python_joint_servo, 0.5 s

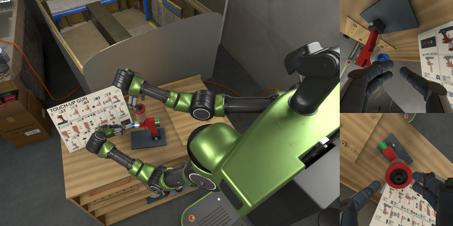R joints -46 68 42 -43 -114 -93, 607 223 1233, 1 0 -100, -53 85 0, 57, tips 0 -37 146, 12 37 147, -12 36 147. L joints 32 21 88 44 -75 -155, 633 345 1075, 27 -80 -54, 86 45 -25, 11, tips 0 15 146, 12 -13 146, -12 -13 147. Torso joints 736. Base. Camera -84 457 2066, 52 -32 -79, -53 -85 -1
right.servo_j([-0.802, 1.191, 0.737, -0.757, -1.988, -1.626])
right.gripper.move(0.057)
right.move_thumb(0.000, -0.037, 0.146)
right.move_index(0.012, 0.037, 0.147)
right.move_middle(-0.012, 0.036, 0.147)
left.servo_j([0.556, 0.366, 1.532, 0.766, -1.302, -2.697])
left.gripper.move(0.011)
left.move_thumb(0.000, 0.015, 0.146)
left.move_index(0.012, -0.013, 0.146)
left.move_middle(-0.012, -0.013, 0.147)
torso.move(0.736)
base.move(0.000, 0.000, 0.000)

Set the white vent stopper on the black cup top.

right.servo_j([-0.657, 1.118, 0.848, -0.713, -1.941, -1.823])
right.gripper.move(0.025)
right.move_thumb(0.000, -0.021, 0.144)
right.move_index(0.012, 0.022, 0.146)
right.move_middle(-0.012, 0.022, 0.146)
left.move_index(0.012, -0.014, 0.146)
